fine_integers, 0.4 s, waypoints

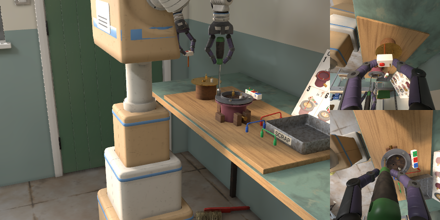R 304 -77 250, 0 0 -100, 95 -30 0, 22, tips 0 -20 146, 0 19 147. L 332 270 218, 13 -47 -88, 97 26 0, 31, tips 0 24 146, 0 -23 146. Base. Camera -451 -1400 591, 35 87 -34, 93 -37 -1
30423,-7719,24981,25326,18536,-56,2195,0,-1999,14600,0,1856,14651,33221,26984,21838,16499,21513,-4228,3056,0,2397,14564,0,-2318,14636,0,0,0

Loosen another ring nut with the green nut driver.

30368,-7686,24989,26106,17497,33,3741,0,-2981,14620,0,2857,14675,33179,27016,21854,16509,21520,-4208,1573,0,1220,14180,0,-714,14083,4,-6,0
